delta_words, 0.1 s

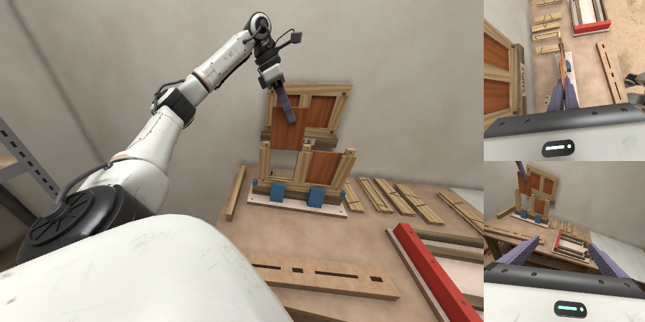R 438 124 -204, 18 38 91, 98 -18 -12, 128. L 162 170 521, 48 87 -9, -19 0 -98, 5. Base. Head 57 33. Camera 543, 0 55 84, 100 0 0

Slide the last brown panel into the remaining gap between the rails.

R right 0 L right 2 down 6 tipaway 1 tipleft 2 close 5
